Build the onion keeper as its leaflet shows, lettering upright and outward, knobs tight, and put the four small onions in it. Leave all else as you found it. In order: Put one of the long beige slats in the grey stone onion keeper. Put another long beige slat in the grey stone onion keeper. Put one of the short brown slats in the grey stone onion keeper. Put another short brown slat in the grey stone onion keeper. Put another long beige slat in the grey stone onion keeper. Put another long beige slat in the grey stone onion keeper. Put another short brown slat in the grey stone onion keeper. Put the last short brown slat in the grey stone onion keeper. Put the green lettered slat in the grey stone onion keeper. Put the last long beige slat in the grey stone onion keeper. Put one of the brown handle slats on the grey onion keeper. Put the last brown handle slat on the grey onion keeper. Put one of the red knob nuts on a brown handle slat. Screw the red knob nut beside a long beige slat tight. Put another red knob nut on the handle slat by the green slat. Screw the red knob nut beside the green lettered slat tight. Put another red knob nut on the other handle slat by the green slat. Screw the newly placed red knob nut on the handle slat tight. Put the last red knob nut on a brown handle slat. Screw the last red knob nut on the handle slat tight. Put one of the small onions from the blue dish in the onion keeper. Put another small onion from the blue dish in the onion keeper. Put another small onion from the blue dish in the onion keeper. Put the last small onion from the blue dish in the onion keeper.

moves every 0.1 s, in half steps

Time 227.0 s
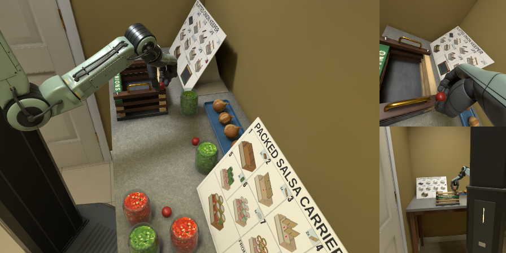C543 R477645461500600501544499590023t520534649i531576650m509576650r487549579e400610383

Rt500501500i500501500m500499500
Rt501511497i499496499m499495498r500500499
Rt502523493i498490497m499490495r500500496
Rt502526491i498488496m499488494
R501500502t502526491i498488496m499487494r500500496
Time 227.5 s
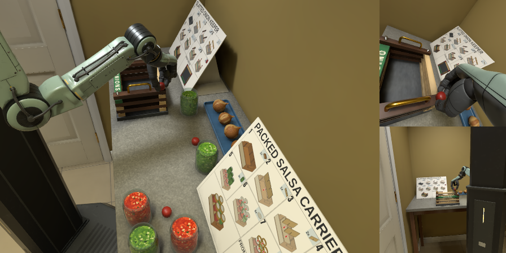C543 R477645461500600501544499590019t520537648i530574649m508574649r487549576e400610383

R501500502500504500500m500488495r500500497
R501500502500512500500t503529490i498487496m500487495r500500497
R501500502500526500500t503530489m500486494r500501497
R501500502500544500500m499486494r500501497
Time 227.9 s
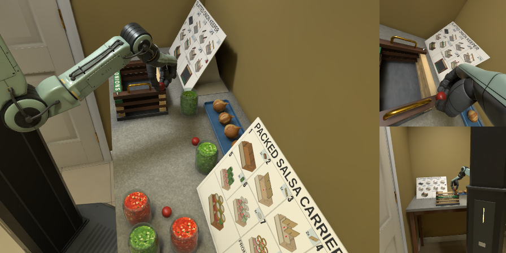C543 R477645461500600501557500582018t519537648i530574649m509574649r487550571e399611382

R501500502500554500500r500501497
R501500502500558500500
R501500502500560500500t504529489r500501498
R501500502500560500500
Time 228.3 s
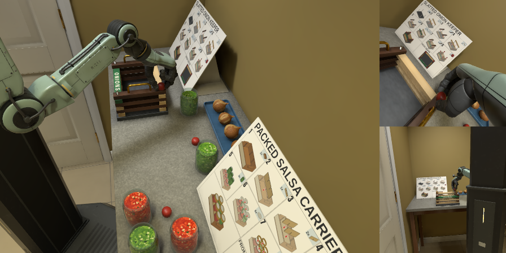C543 R477645461499600501584500554018t518537648i530574649m508574649r487550569e396611380

R502500499498560501500t504527490i498489496m499487494r500501498
R502500499498564501500
R502500499498566501500
R502500499498568501500
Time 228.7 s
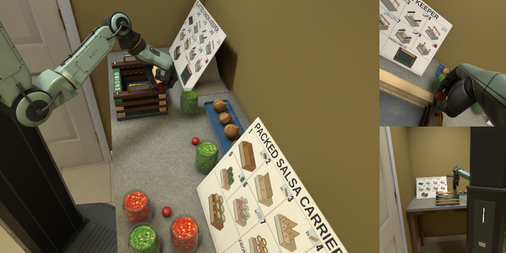C543 R477645461499600501600501502018t518537648i530574649m508575649r487551567e399610385

R502500499498576501500t506528490i499488496m500486494
R501500497498574501500t504520494i499492497m500490496
R501500497498546501500t502506499i499498500m500497499
R501500497498518501500t502500500i499501500m499500500
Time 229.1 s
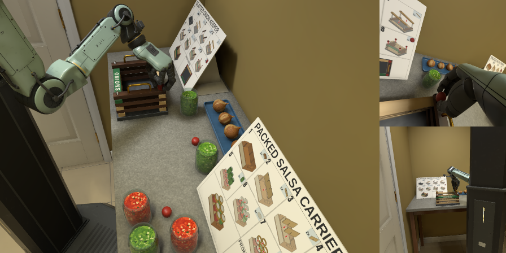C543 R477645461500600501592500460020t515536648i531574649m508575650r487551567e405609396

R499500498499506503500t503500500i499501500
R500500500t503500500i500501500m500501500
Rt502499500i500501500m500502500
Rt501497500i500503500m500504500
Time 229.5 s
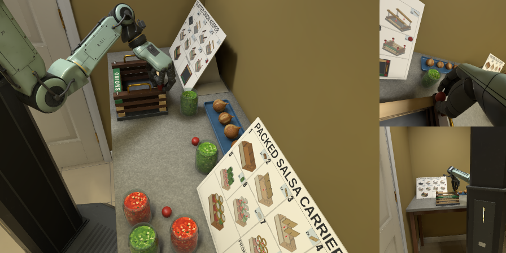C543 R477645461499600501591501459024t517534648i531576650m508577650r487551567e405609397

Rt502495500i500506500m500505500r500498504
Rm500504500r500497507
Rt501498500r500498509
R500500500499482498500t501502500i500499500m501499500r500499507
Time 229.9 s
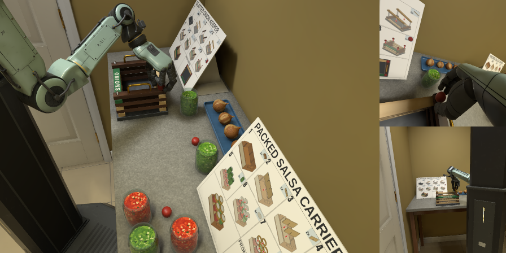C543 R477645461499600501591501459033t519530648i531582650m508581650r487548574e406609397

R500500500499448498500r500500505
R499500498502428499500r500500503
R498498497502428499500
R498498497502432499500
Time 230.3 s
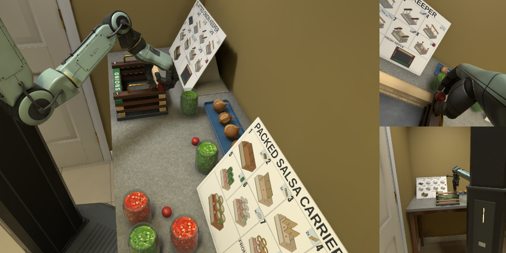C543 R477645461499600500599501511029t520533648i531580650m509580650r487548579e400610387

R500500500502434499500
R500502500502436499500
R499502498502440499500
R499500498502442499500
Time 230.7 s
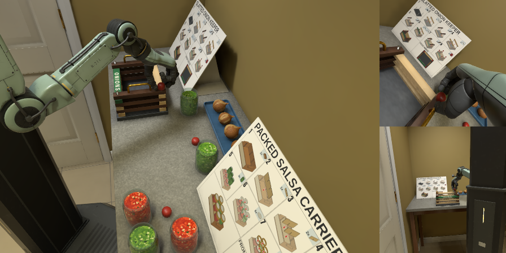C543 R477645461500600500583500556029t520532648i531580650m509580650r487548579e397611381

R499500498502442499500
R500500500503442501500
R500502500501442502500
R502500499500450500500
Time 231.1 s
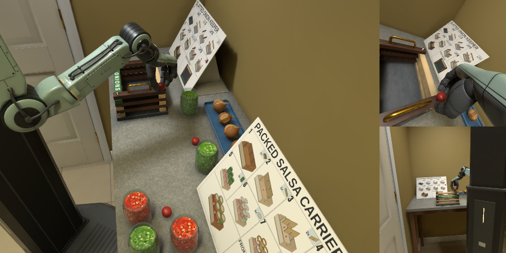C543 R477645461500600501551500586029t520532648i531580650m509580650r487548579e399611382

R502498499500472500500
hold
hold
R498500501500500500500t500501500i500499500m500498500
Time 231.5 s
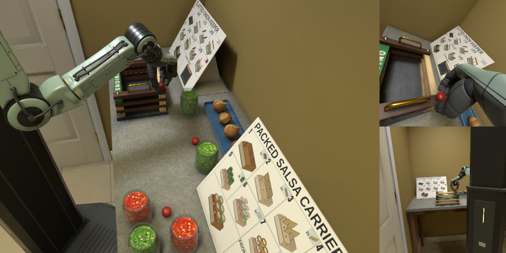C543 R477645461500600501544499590029t520532648i531580650m509580650r487548579e400610383

Rt500504500i500496500m500494500
Rt500508500i500492500m500495500
Rt499500500i500496500m500495500
Rt500498500i500496500m499500500
Rt500509498i499497499m499496498
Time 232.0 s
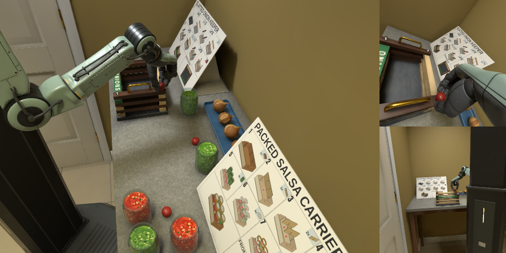C543 R477645461500600501544499590023t520533649i531574650m508575650r487548579e400610383

Rt502521495i499493498m499492497r500500497
Rt502525493i499491497m500490496r500500496
R502500499500502500500t502525492i499490497m500489496
R501500502500510500500t502527491i498489496m500488495r500500497
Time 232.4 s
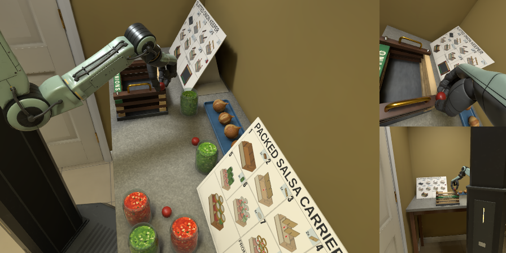C543 R477645461500600501545500589019t520536649i531573650m508574650r487548576e400610383

R501500502500522500500t502528490i497488496m499487495r500500497
R501500502500538500500t503531488i497487495m499486493r500500497
R502500499500552500500r500501497
R502500499500558500500t507530488m499485493r500501497
